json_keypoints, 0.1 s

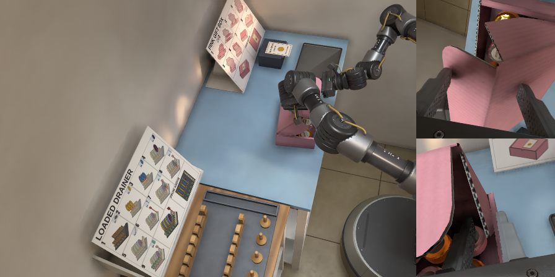R 576 -277 952, 92 10 -39, 10 -100 -2, 26. L 556 -100 1029, -24 -35 -91, 97 0 -25, 78. Base. Camera 440 916 2382, 27 -49 -83, -94 -30 -13
{"right": {"points": [466.4, -288.7, 998.2, 574.2, -254.3, 952.2, 578.7, -300.3, 951.5]}, "left": {"points": [583.9, -57.3, 1137.9, 603.2, -99.6, 1016.8, 508.2, -99.9, 1041.6]}, "base": [0.0, 0.0, 0.000]}

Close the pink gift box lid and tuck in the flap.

{"right": {"points": [428.4, -302.2, 1001.3, 533.6, -260.1, 955.6, 540.9, -305.6, 953.6]}, "left": {"points": [583.7, -57.4, 1137.7, 602.9, -99.7, 1016.6, 507.9, -99.9, 1041.5]}, "base": [-0.1, 0.0, 0.000]}
